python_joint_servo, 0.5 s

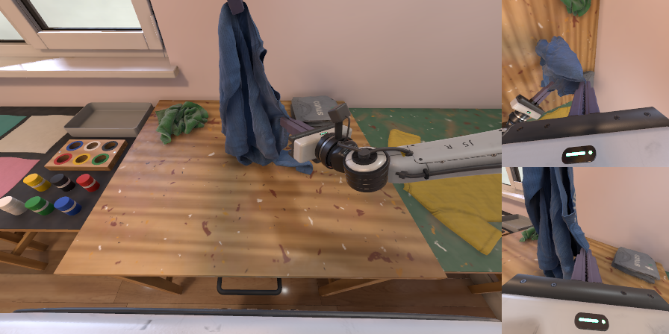R joints 102 45 -126 126 -8 -54 -69, 568 -91 995, 88 38 -28, 40 -92 1, 2. L joints 108 15 -61 69 77 -96 -32, 605 36 1240, 52 -26 -81, 85 15 50, 3. Torso joints 343. Base. Camera 146 1 1307, 63 1 -77, 1 -100 0
right.servo_j([1.789, 0.785, -2.196, 2.202, -0.141, -0.939, -1.198])
right.gripper.move(0.002)
left.servo_j([1.878, 0.255, -1.064, 1.207, 1.336, -1.674, -0.553])
left.gripper.move(0.003)
torso.move(0.343)
base.move(0.000, 0.000, 0.000)

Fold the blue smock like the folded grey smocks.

right.servo_j([1.917, 1.007, -2.210, 2.097, -0.180, -0.265, -1.306])
right.gripper.move(0.000)
left.servo_j([1.875, 0.287, -1.043, 1.226, 1.360, -1.689, -0.574])
left.gripper.move(0.005)
torso.move(0.342)
